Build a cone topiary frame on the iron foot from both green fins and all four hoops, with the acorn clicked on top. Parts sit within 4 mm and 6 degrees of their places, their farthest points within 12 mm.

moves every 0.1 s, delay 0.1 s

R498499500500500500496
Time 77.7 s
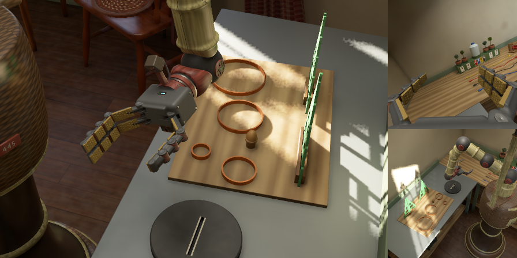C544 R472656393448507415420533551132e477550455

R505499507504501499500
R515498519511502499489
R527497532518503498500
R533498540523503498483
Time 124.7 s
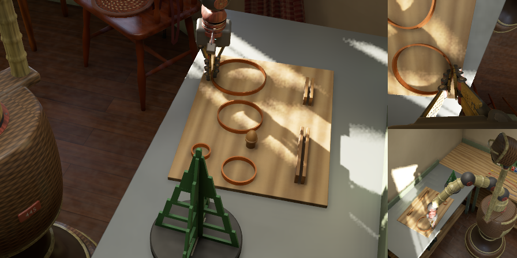C544 R518731550500599514400499507003e452587505

R498484499
R498469496500501499500
R498456486500504499500
R495454473500507499500
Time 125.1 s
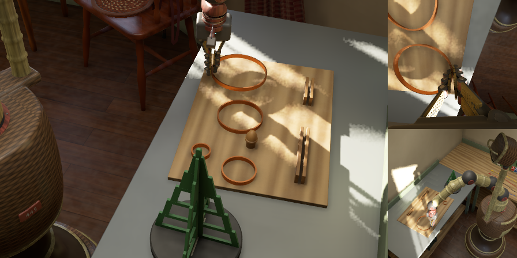C544 R518724549501599514400500508003e450584504

R493458462500510499500
R492462456500512500500
R492466454499512500500
R493465454499512500500
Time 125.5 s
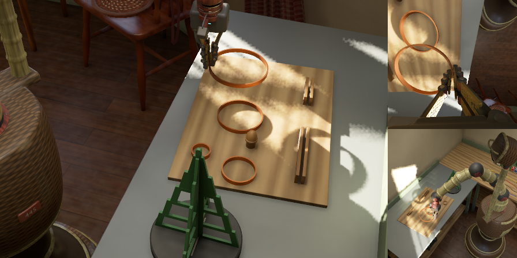C544 R515709534503599515403500523003e441571493

R492465454499512500500
R492465454499512500500
R492465454499512499500
R492465454499512499500
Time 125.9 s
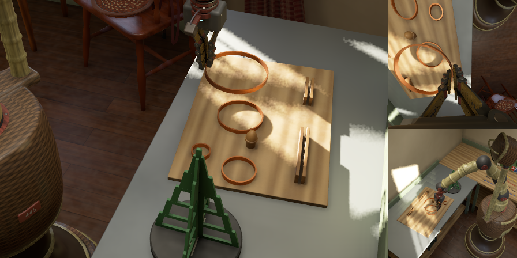C544 R512695515506599514408500539003e431561482

R492465454499512500500
R492466453499512500500e479484481
R492466453499513500500
R493465454498513499500
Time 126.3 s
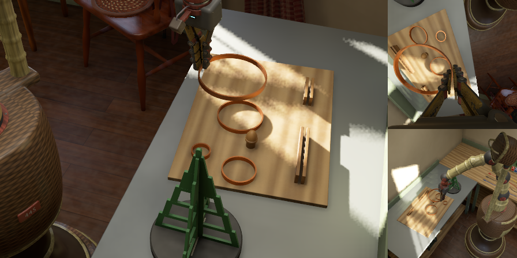C544 R509682497508599512416500554003e420554473

R492465454498512500500
R493465453499512500500
R492466452499512500500
R492468452499513500500
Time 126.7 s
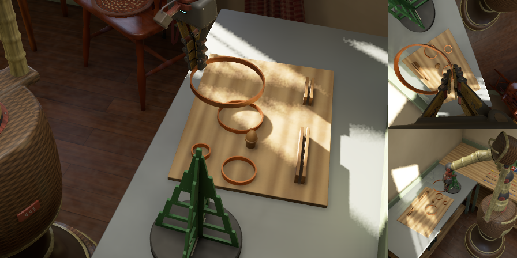C544 R506669478510599510426501568003e409548466

R492469451498513500500
R492472450498513500500
R491475448498513499500
R491480446498514499500
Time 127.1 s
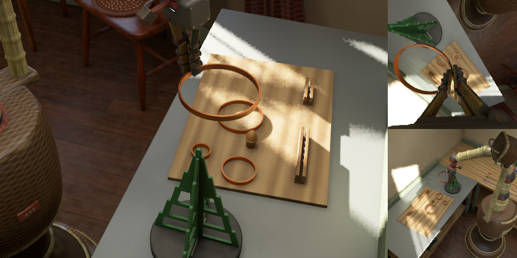C544 R503658459512599508440501580003e400546462

R491487447498514500500
R491495450498513500500
R493503457499511500500
R494507466499509500500
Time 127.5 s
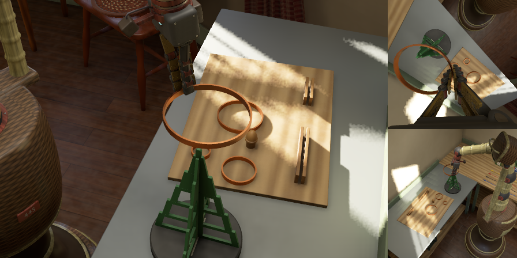C544 R500654438513599504455502589003e396545459

R495507476498506500500
R496505485498504500500
R497502493
hold
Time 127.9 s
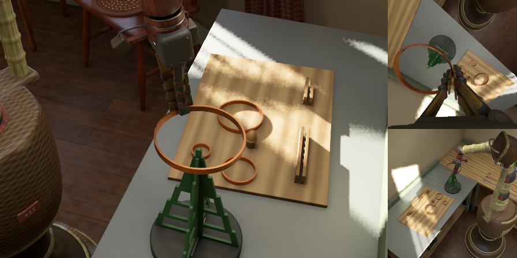C544 R498657429513599503463503593003e398545457

hold
hold
R499511500
R499525500500500499500
R498541500
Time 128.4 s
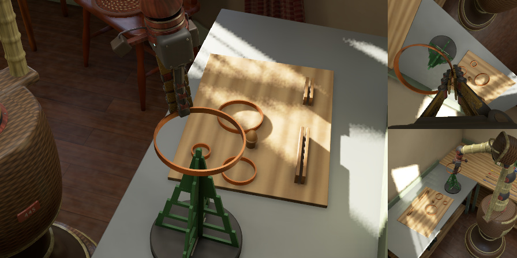C544 R498659429513599502463503593003e398545456

R499548499
R498555500499500499500
R498556500
R497557500
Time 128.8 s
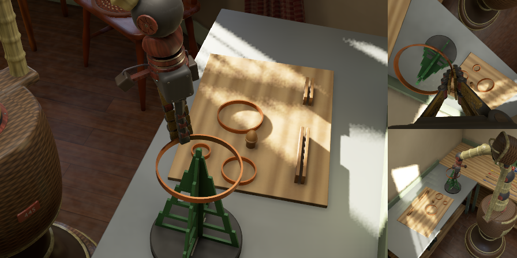C544 R498678429513599503463503593003e407549454

R497555500500500498500
R498551500
R498544500
R499535500
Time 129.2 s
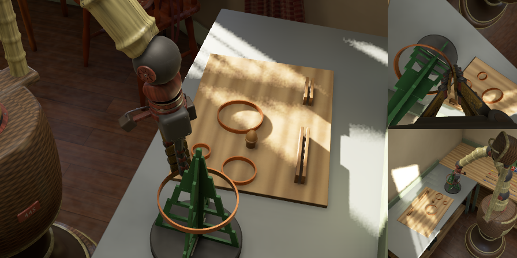C544 R498702429514599503462503593003e420556449

R499527500
R498520500
R498515499
R498508499
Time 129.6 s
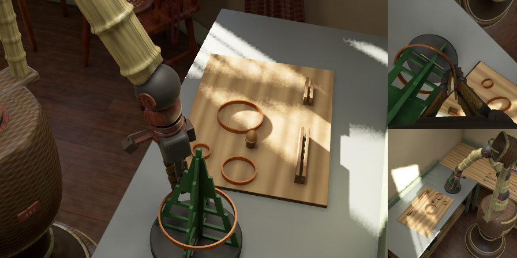C544 R498715429515599503463503593003e428561447

R499503500500500500510
hold
hold
hold
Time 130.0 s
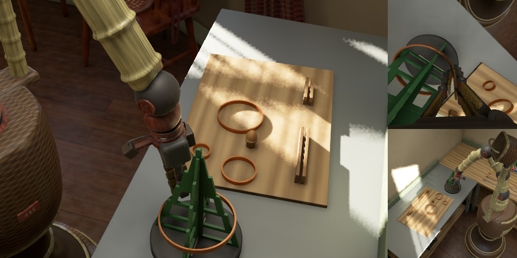C544 R498717429515599503463503593006e430563446

hold
hold
hold
hold
R497484500
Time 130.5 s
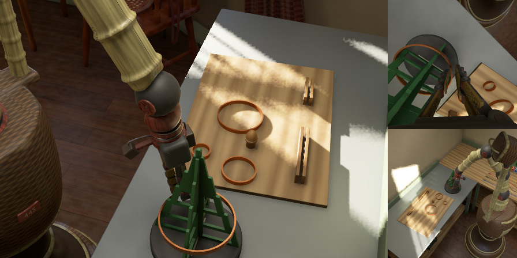C544 R498717429515599503463503593016e430563446

R496471503501500499514
R503468517501498497500
R511478534503495495529
R521490547504493494500
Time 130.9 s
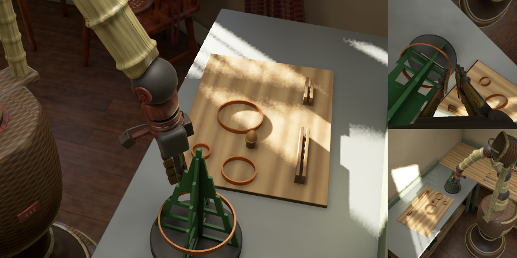C544 R498708434517598504461503592016e423558451

R525497551504493493540
R525501552505493493540
R524501552505493493540
R523502552506493493540
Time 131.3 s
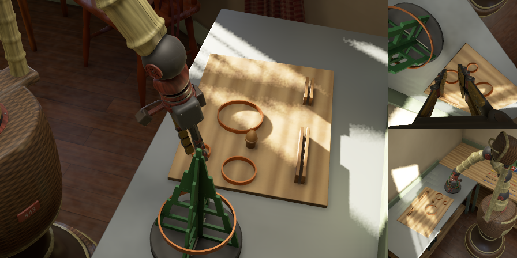C544 R508707451524597510454503589034e425559455

R524502552506492493540
R524503552506492493539
R524505552506492493540
R524507552506493493536
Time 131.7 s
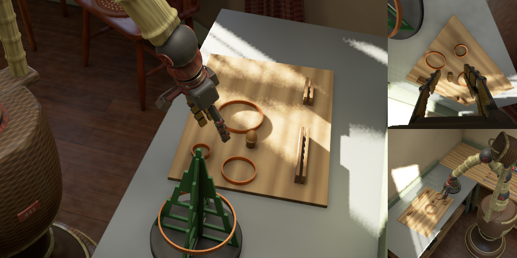C544 R518709472531593519445502584069e430563462

R524509551507493493540
R522512548507493493533
R519515543507493494533
R516516535506494494500
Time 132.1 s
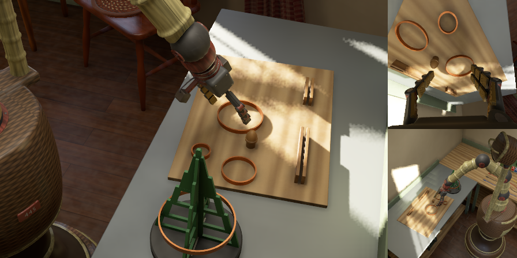C544 R528713492537588529437500578105e435572468

R512516528505495495519
R507513518503497496500
R504509511502498498500
R502504505
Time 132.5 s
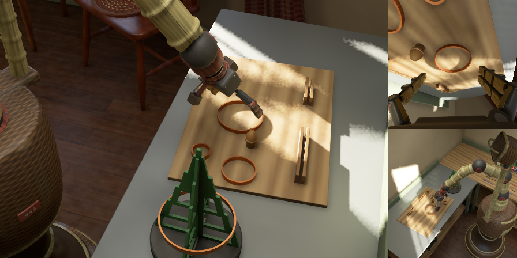C544 R534720504540584537432500573132e439582471

R500501502501499499500
hold
R498498499
hold
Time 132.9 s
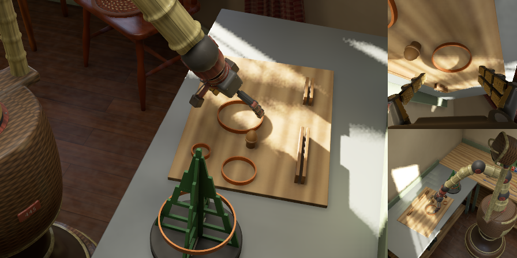C544 R535722506540583538431500573132e439584471

hold
R501506502
R503514504e514513504
R503519504e517516504
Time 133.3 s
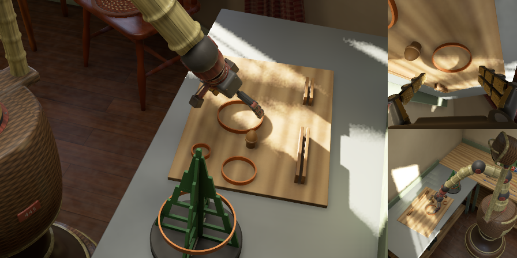C544 R535722506540583538431500573132e440584471

R503518503
R501516501
R500511501500501500460
R498506500500500500460
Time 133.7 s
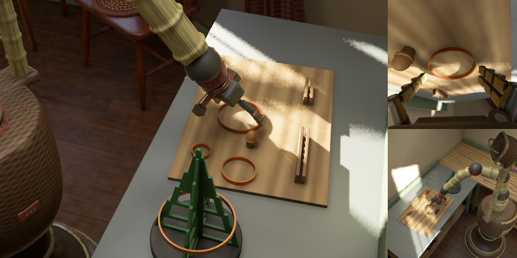C544 R537731507540583538431500573132e445591472

R498502500500500500460
hold
hold
R499498500500500500460
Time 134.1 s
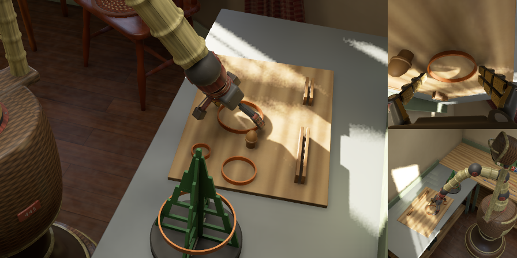C544 R537733507540583538431499573130e445592473

R499498500500500500460
R499499500500500500490
R499499500500500500490
R499499500500500500490
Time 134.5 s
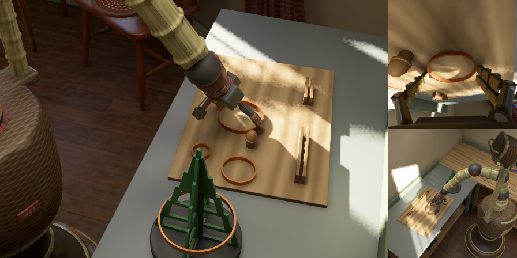C544 R537733507540584538432499573123e445592473

hold
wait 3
R498484499
R498468497
R496452487501502499500
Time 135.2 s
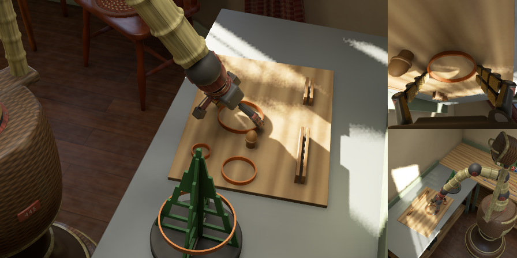C544 R536732507539584538432499573123e445591472

R491449477500503500500
R489450467500505500500
R489453463500506500500
R488456461500506500500
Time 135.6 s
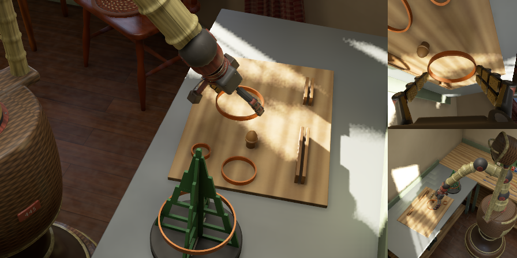C544 R534713499542583537435499576123e435577468

R488456461499506500500
R488456460499506501500
R488455460500506501500
R488455460500506500500
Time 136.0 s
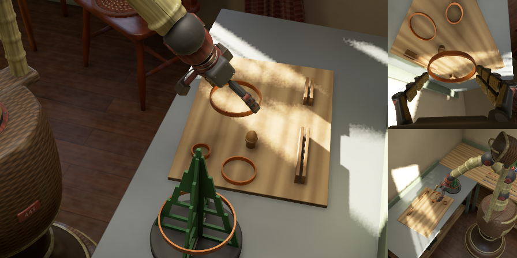C544 R529694481545583533442499581123e420562461

R487456459499506500500
R487458458499506500500
R487459457499506500500
R487462455499506500500
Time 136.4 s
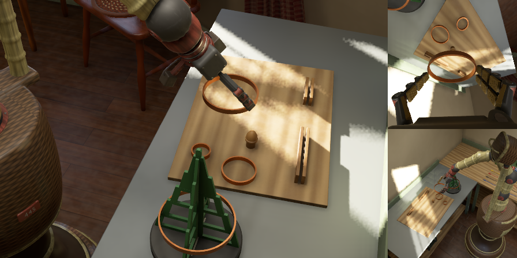C544 R524677465548583529449499586123e407555458

R486464453500507501500
R485467451500507501500
R484471449499507500500
R483479446499506500500
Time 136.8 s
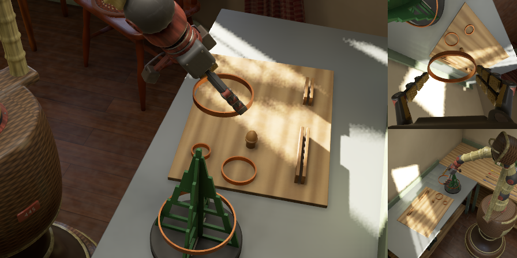C544 R519665449549583526456499590123e399551456

R483485444499506500500
R483492445499506500500
R484496447499507500500
R485498455499506500500
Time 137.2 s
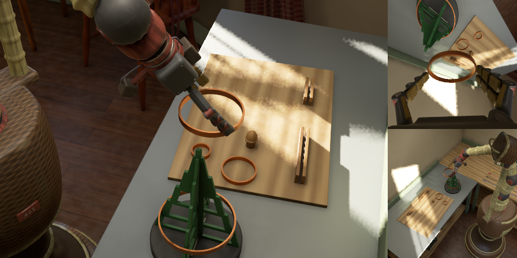C544 R512659427551583521463499593123e395550454

R488498463499505501500
R492498476499504501500
R496498487500503500500
hold
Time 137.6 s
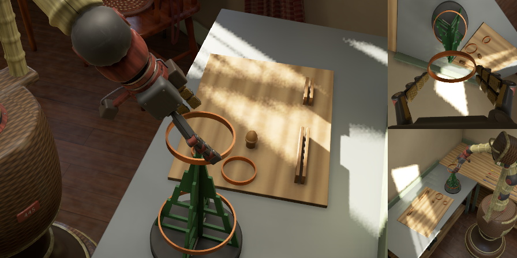C544 R507659412552584517470499595123e394550451

hold
R498498500
hold
hold
hold
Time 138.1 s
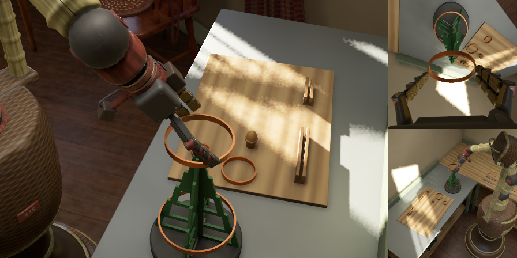C544 R507659411553583517471499596123e394550451

R498511500e509500494
R498525500
R498541500
R499548499
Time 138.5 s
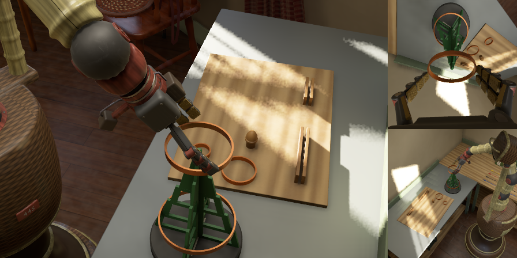C544 R507666411553583517470499596123e397551449

R498553500
R497553500
R497549500
R497544500500501500500
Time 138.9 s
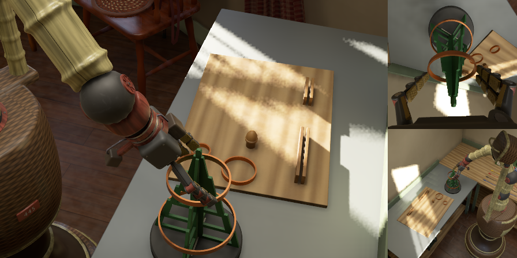C544 R507688411552583517470499596123e406557443

R498534499
R498527500
R498520500499500500500
R498516501
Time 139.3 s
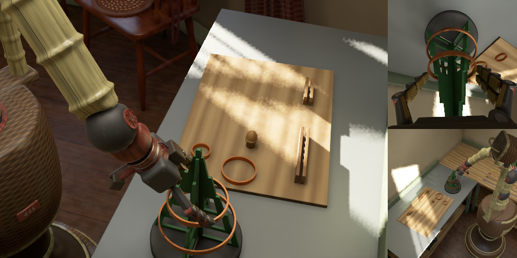C544 R507703411552584517471499596123e412565439

R499507500
R499502500500500500510
hold
hold
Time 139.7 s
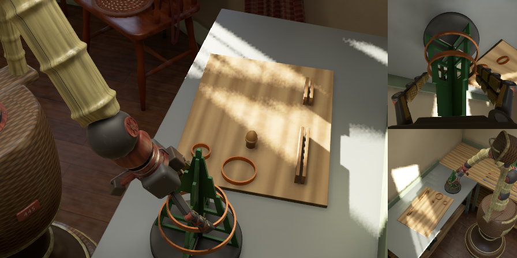C544 R507706411552584516471500596123e414568438

hold
hold
hold
hold
hold
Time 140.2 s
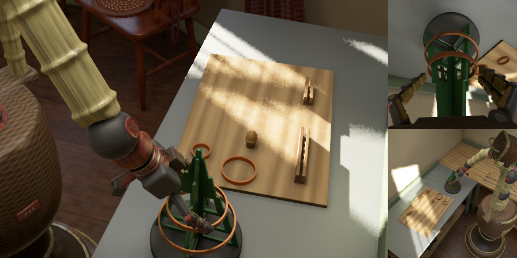C544 R507706411552584516471500596132e414568438

R492486498
R487472496
R488456497
R494450502500500500496
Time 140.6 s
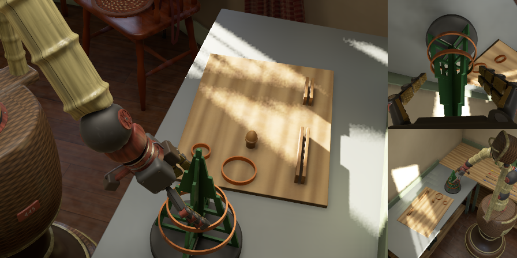C544 R503697411553584516471500596132e408562441

R510451510500501500500
R524456518500501501492
R533463525501501501500
R535469529501501500487
